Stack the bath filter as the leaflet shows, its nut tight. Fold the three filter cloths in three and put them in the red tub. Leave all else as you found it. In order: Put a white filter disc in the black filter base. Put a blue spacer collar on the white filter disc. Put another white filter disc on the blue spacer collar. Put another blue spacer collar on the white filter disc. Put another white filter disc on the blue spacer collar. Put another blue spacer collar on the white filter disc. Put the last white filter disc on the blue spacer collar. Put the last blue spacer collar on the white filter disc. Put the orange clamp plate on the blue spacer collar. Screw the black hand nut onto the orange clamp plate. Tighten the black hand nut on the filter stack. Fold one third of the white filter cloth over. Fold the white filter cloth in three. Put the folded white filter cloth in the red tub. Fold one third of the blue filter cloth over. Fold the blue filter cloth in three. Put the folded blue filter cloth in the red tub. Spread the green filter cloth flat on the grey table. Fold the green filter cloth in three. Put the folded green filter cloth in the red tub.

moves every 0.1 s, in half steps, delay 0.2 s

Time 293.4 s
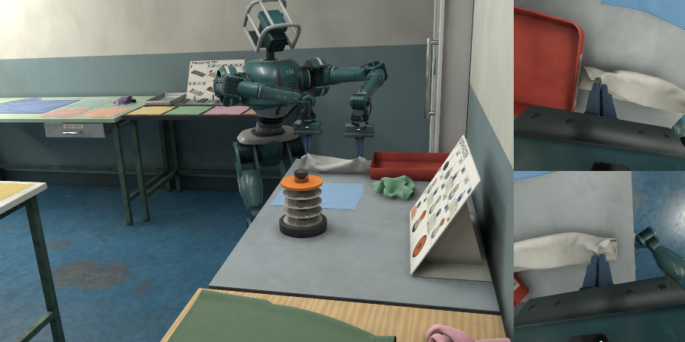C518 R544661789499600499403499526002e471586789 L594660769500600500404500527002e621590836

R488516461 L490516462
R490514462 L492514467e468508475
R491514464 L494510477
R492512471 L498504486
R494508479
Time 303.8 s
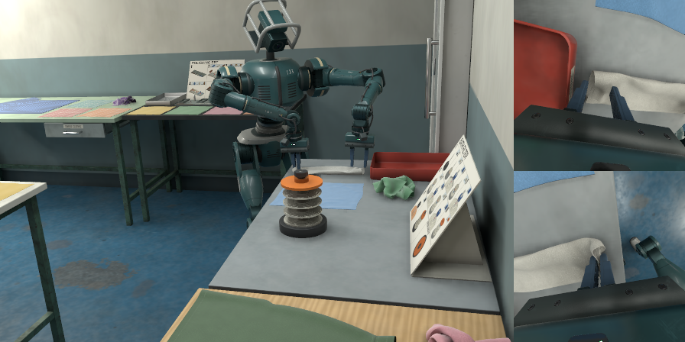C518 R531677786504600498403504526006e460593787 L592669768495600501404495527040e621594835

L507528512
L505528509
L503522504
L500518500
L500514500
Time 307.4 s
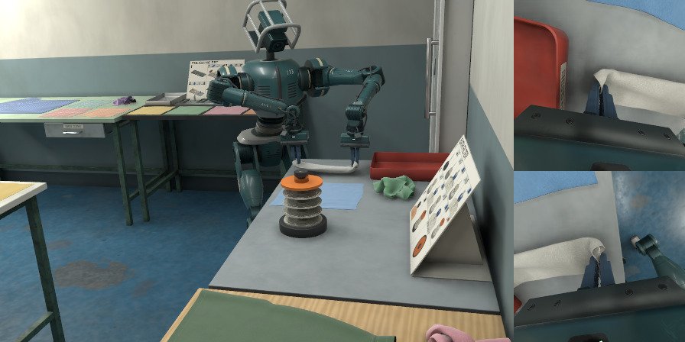C518 R532666785505600498404505527006e457587788 L589666769500600500404500528004e619591834

R497450488501504498500e488472505 L494448472500504500500
R500462491 L497460479500504500500
R501476494500502500500 L498472486
R499490497 L499486493
hold
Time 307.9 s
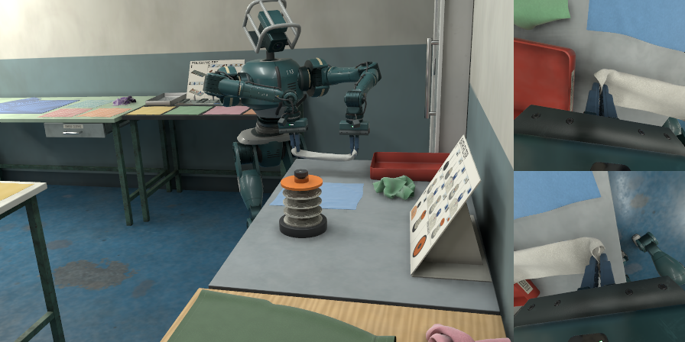C518 R532654782507600498405507530006e455582789 L588653762500600500405500531004e615587831

R500500500
hold
hold
B500502501
B500505503
B500507504
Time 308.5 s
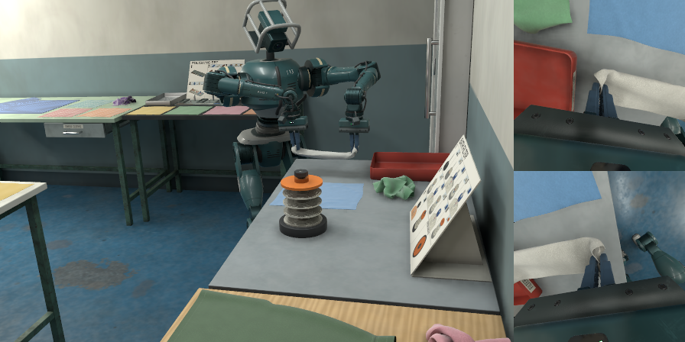C518 R532654782507600498405508531006e455582789 L588651762500600500405501531004e615587831

B500507504
B500506503
hold
hold
hold
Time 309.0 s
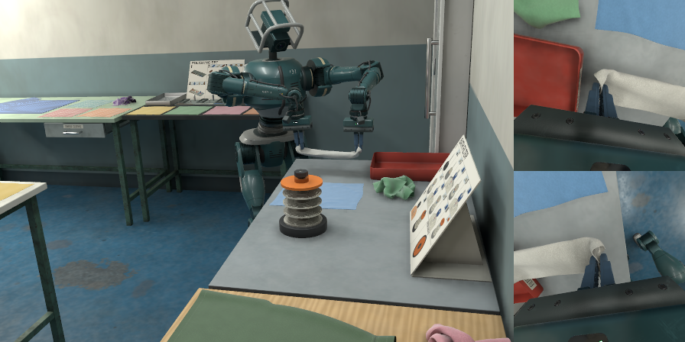C518 R536654783507600498405507530006e459582789 L592652763500600500405500530004e618587833

hold
hold
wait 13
R507500499498500499500 L507500499
R515500496497498496500 L517500497499498497500
R530500493498496495500 L531500496496498496500
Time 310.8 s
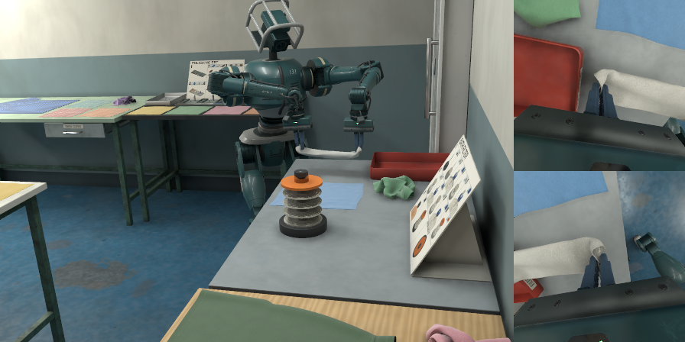C518 R536654783507600497405508530006e459582789 L592652763500600500405501530004e618587833

R541500489497496492500 L542500492495496493500
R550500489496496491500 L549498491495496493500
R553500489494496490500 L555498489493496492500
R554500487492498489500 L556500490493498492500
R554500487495498488500 L555500489494498490500
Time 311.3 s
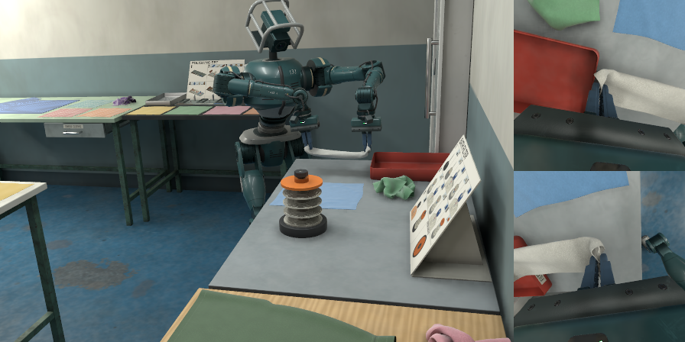C518 R546654781513599495405514527006e464583789 L602651762505600496404506527004e620587835

R554500487495500488500 L554500491494498490500
R554500487495500488500e532504503 L554500491492500489500e509494509
R554498487495500488500 L555500492492500489500e511496510
R554498487495500488500 L556500490492500489500e509496509
R554500487496500487500 L556500490494500490500
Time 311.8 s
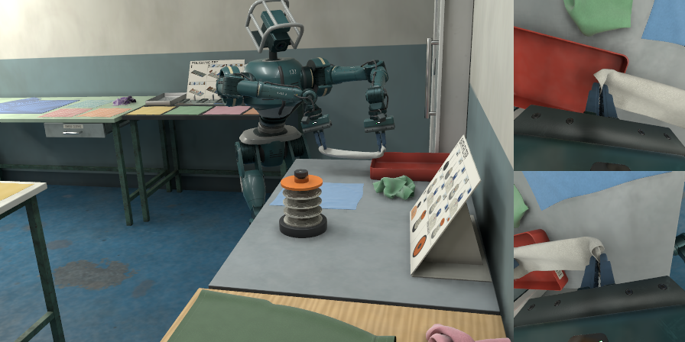C518 R560654777523597490406525525006e473586789 L616651759513599490405515526004e623587837

R554502487494500486500 L555500489494500490500
R554500487493500487500 L554500491492500489500
R554500487495500488500 L555500489492500489500
R552500486495500488500 L554500491492500489500
R554502487496500487500 L555502489492500489500
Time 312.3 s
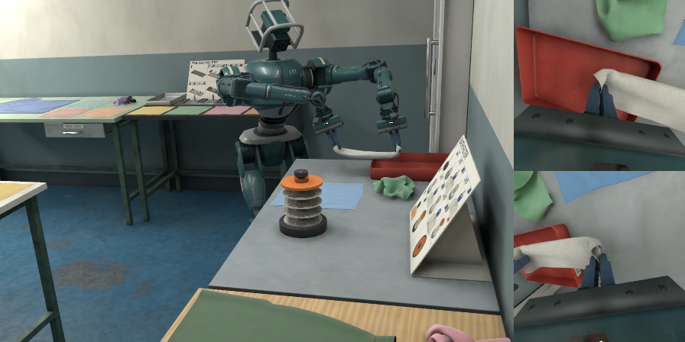C518 R575654773534593485410537523006e483589791 L632651756523596483407526524004e626587840

R554502487494500486500 L555504489492500489500
R554504487494500486500 L555508489492500489500
R553508484494500486500e534512513 L555516489492500489500
R553512484495500488500e537516516 L556522488492500489500
R553514484495500488500 L554526487492500489500
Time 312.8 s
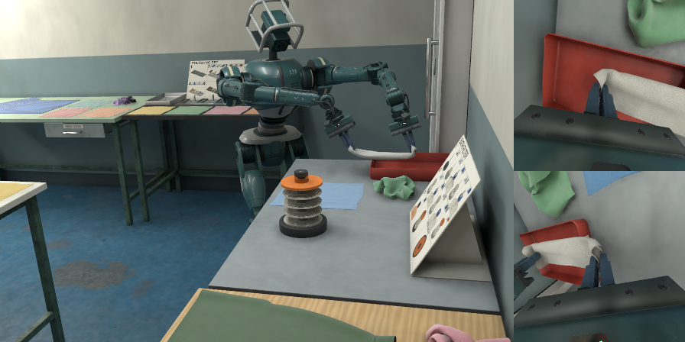C518 R589655769545587480415548521006e492594794 L646653754531592477409536522004e627590840

R554516487496500487500 L552528486492500489500
R554520487494500486500 L552532486492500489500
R552520486494500486500 L553534484492500489500
R551520488493500487500 L550534485492500489500
R547520488495500488500 L547532488491500491500
